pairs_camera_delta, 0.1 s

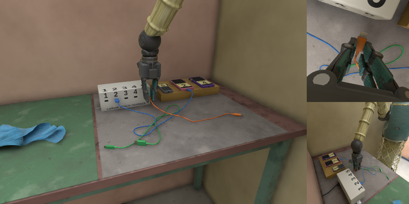R -16 -25 820, -1 91 41, 95 -12 28, 17. Camera 394, -1 -91 -42

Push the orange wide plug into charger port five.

position x=-5 y=+2 z=+18 rotation rx=+0.2 ry=-0.6 rz=+0.3 grip=-10
